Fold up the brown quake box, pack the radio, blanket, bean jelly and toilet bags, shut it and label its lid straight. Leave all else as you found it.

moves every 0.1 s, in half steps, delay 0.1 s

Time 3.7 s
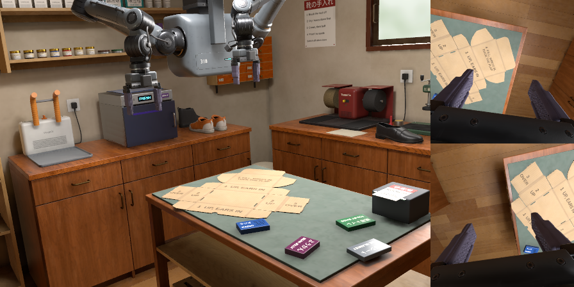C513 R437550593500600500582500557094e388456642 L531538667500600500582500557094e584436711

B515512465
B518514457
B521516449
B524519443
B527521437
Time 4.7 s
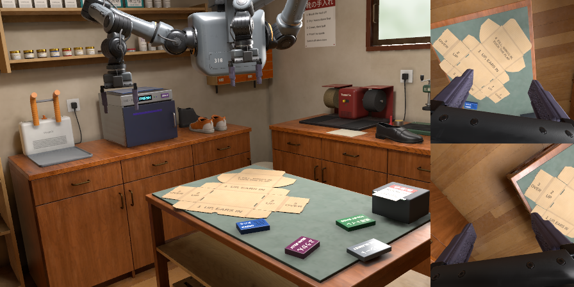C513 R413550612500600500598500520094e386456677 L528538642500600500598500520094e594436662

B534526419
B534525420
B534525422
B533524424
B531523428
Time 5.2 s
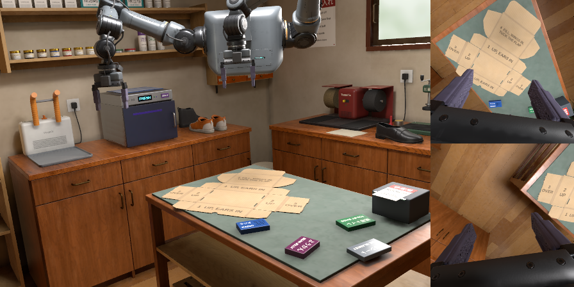C513 R400550632500600500599500489094e395456702 L519538626500600500599500489094e588436625

B528521433
B526520438
B524518444
B521516451
B517514459
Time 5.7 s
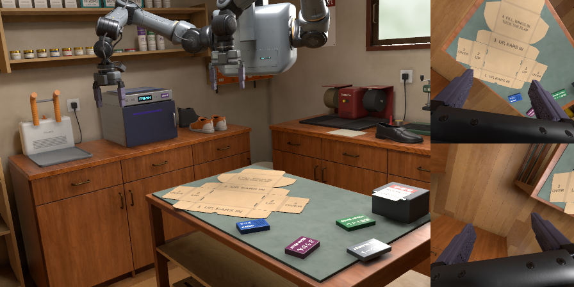C513 R395550650500600500594500465094e407456720 L509538615500600500594500465094e575436597

B513511467
B510508476
B506505485
B503502494
hold
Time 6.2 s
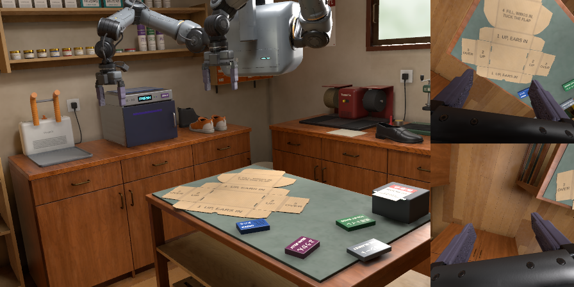C513 R394550659500600500589500454094e414456726 L503538611500600500589500454094e567436585

hold
hold
R530550500492478491460 L506522480504462504460
R559600499484456482460 L513544461508422509460
R578616493481448480460e481568518 L520556454510408507460
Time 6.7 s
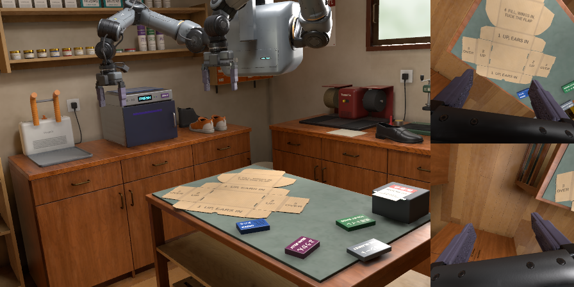C513 R396554659502600498592497460094e414459728 L503539610499600501594502465094e568438583

R581602484482446481500 L520556454508408506500
R589590472482444484460 L526560454508408506500
R596578462481444488460 L531560460508412503500
R577556466483456491460 L528550471507432502500e532540473
R555534476489468494460 L520536481504450502460e523524484
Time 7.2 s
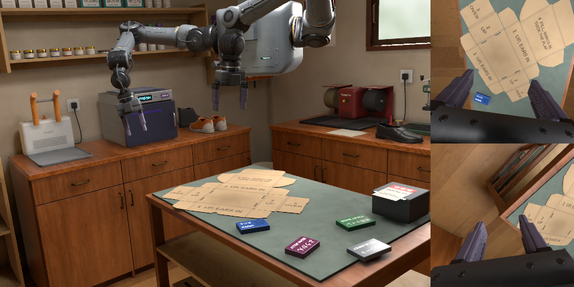C513 R420581654523597488597479513049e408482729 L510555598490599505587506548086e579454568

R546524479492472497466 L519528485503460500460
R547524475492472497500 L522528485504462499460
R556528472489466497500e505562473 L526536484504454499460
R585536462483448497500e500556456 L540554479507432499460
R608538454479432498500e498558436 L555570476509416497461
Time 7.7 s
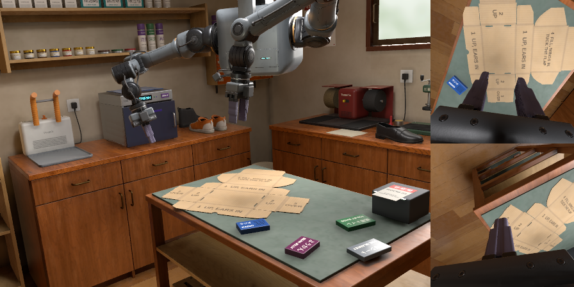C513 R435589647531594486587477544000e410514728 L516565593489599504558503581039e585462564

R618534450476424501500e498556422 L567576478509410495500
R612526458476420503500e498542414 L573574484507408493500
R601524468479418506500e497528407 L581576490505408490500
R588520477480416511500e497514404 L586574496503408489500
R575518487480416514500e497500404 L592572502502408490500e558568495
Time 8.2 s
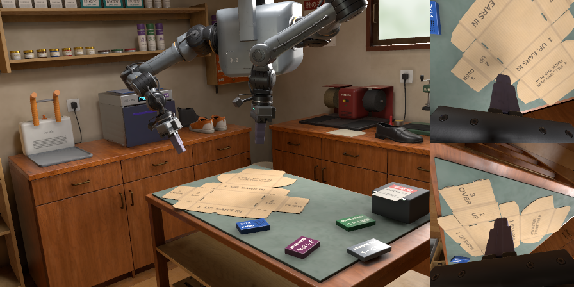C513 R465598635538592492535493593000e409527707 L535585588491600502478496597000e598477559

R560516493480416516500e497486404 L599572506500408489500e569578501
R540514501482416519500e497472404 L606570513499408487500e575580509
R517512506487416524500e500460407 L590556514498424489500e566568512
R494514508488416528500e503448410 L549530509497460494500
R478512509489416529500e506438412 L511508500499488499500
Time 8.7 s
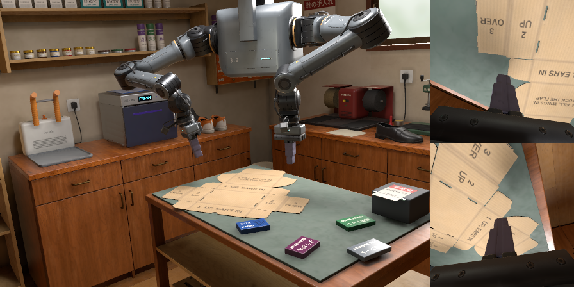C513 R478602634523597502457509590000e409522680 L561604591502600499413502549000e615497560

R469510510491418531500e511432415
R470506509493430528500e514438427
R483502505497462517500e510464458
hold
hold
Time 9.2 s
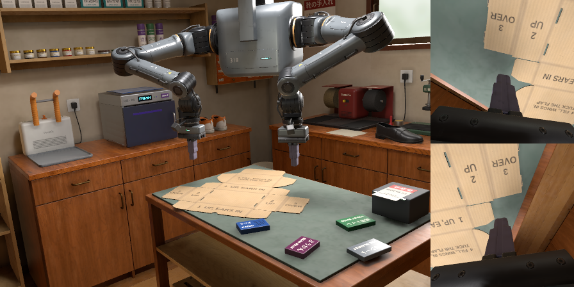C513 R472604635498600501410497544000e412507661 L563605591502600499410503544000e617498560

R500502500
R500514500 L500512503
R506542503 L500542506
R508568506 L498568510
R508578506 L498576513
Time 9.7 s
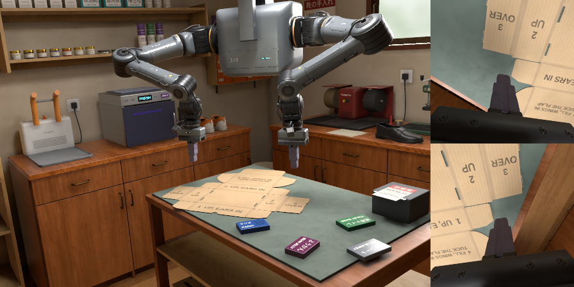C513 R473609636497600501410497544000e412510661 L562609591502600499411503545000e616501560

R507576504 L498574510e498564513
R507568504 L498570507
R508560503 L497562506
R506552497 L494552503
R504540499 L496540501
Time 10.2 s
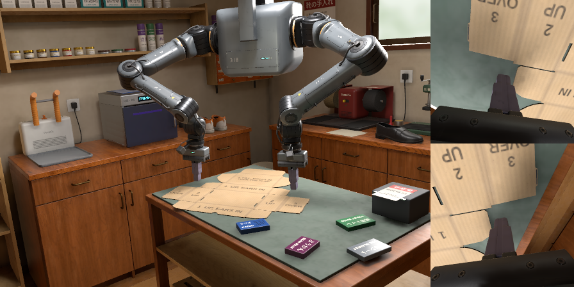C513 R475628637497600501411497545000e417522661 L562628594503600499411503545000e613516563

R503520500 L499520501
R500500500 L501504499500500500510
L504504502500500500505
hold
hold
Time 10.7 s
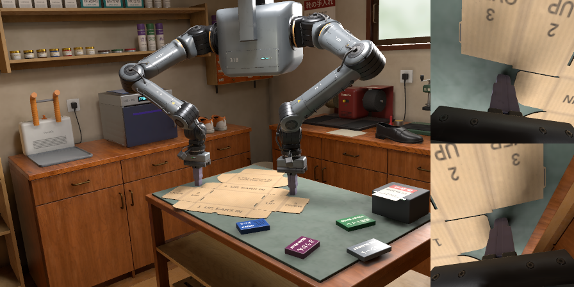C513 R475632637498600501411497545000e417525661 L561632594502600499411503545000e612518563

hold
R500506500 L496506504
R501512501 L497510503
L497512503
hold
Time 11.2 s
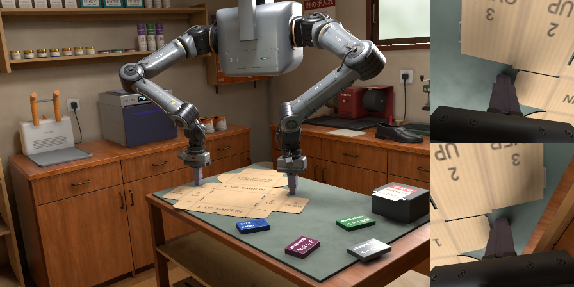C513 R475632637498600501410497545000e418525661 L561632594503600499411503545000e612518563

hold
R511508495 L487508509
R522504491 L477504516
R523504489499498499500 L475502518501498501500
R516502493 L486500511
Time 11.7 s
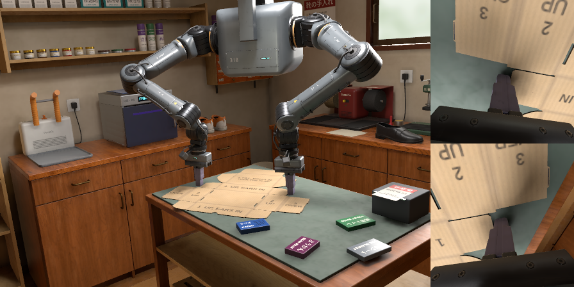C513 R477632635497600501410497544000e419525659 L559632595503600498411503545000e609519563

R509488497 L491488508
R511472495 L488470508503500503500
R520454489496500493500 L477454511504500507500
R526450487495500489500 L473450512504500510500
R511468495496500493500 L486468505
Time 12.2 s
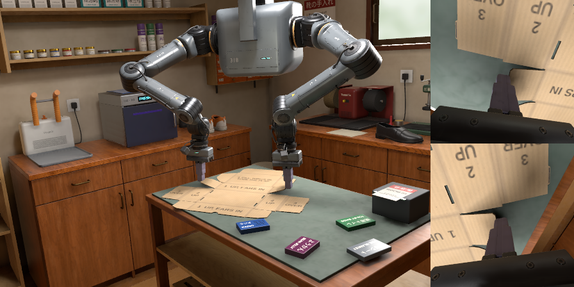C513 R479626635498600501410498544000e419523658 L557626597502600499410502544000e609517562

R494496503499500499500 L506496495503500503500
R480536511503500503500 L519536488500500497500
R478562512503500503500 L522562488497500497500e500526508
R494546505500500500500 L507546499
R510510496496500496500 L490510507501500504500
